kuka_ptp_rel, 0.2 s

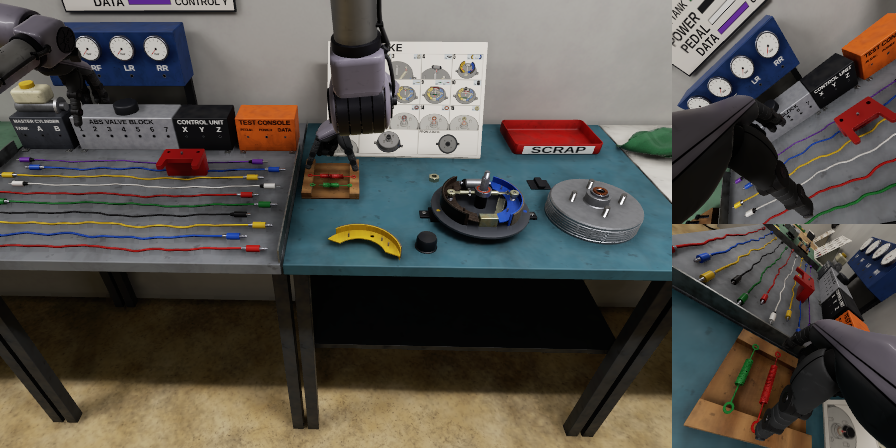R joints 0 5 84 43 -79 -86, 375 -200 51, 1 1 -100, 17 98 1, 72, tips 15 -12 123, 26 105 125, 5 43 74, -11 40 66, -27 38 60. L joints -28 20 129 9 -63 14, 335 328 220, 0 0 -100, -100 0 0, 96, tips 15 12 123, 26 -105 124, 5 -106 125, -16 -106 122, -40 -102 103. Torso joints 706. Base. Camera -588 -223 635, 78 1 -63, 1 -100 -1

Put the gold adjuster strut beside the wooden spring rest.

R: PTP_REL {A1 -0.72, A2 0.21, A3 3.19, A4 -0.09, A5 -1.79, A6 1.73}
R: GRIP(60.6)
R: SET_thumb({thumb_x -0.1, thumb_y 9.2, thumb_z 2.1})
R: SET_index({index_x -0.5, index_y -6.1, index_z 0.7})
L: PTP_REL {A1 0.00, A2 -0.05, A3 -0.01, A4 -0.01, A5 0.00, A6 -0.03}
